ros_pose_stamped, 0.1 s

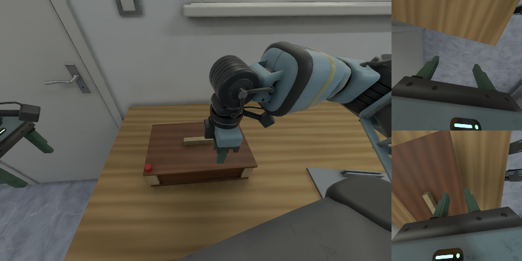R 390 -159 161, -1 0 -100, -97 23 1, 36. L 475 284 191, -1 0 -100, -97 23 1, 81. Base. Head -18 45. Camera 186 -25 485, 67 -22 -71, -31 -95 0
right_pose: {position: {x: 0.3901, y: -0.1591, z: 0.1608}, orientation: {x: 0.619, y: -0.785, z: -0.002, w: 0.002}}
right_gripper: {position: 0.0358}
left_pose: {position: {x: 0.4754, y: 0.2836, z: 0.1913}, orientation: {x: 0.621, y: -0.784, z: -0.004, w: 0.002}}
left_gripper: {position: 0.0810}
base: {forward: 0.0000, left: 0.0000, turn_left: 0.000}
head: {pan: -0.315, tilt: 0.788}

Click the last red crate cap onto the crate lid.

right_pose: {position: {x: 0.3785, y: -0.2080, z: 0.1602}, orientation: {x: 0.619, y: -0.785, z: -0.002, w: 0.005}}
left_pose: {position: {x: 0.4754, y: 0.2836, z: 0.1914}, orientation: {x: 0.621, y: -0.784, z: -0.005, w: 0.002}}
base: {forward: -0.0002, left: 0.0000, turn_left: 0.000}
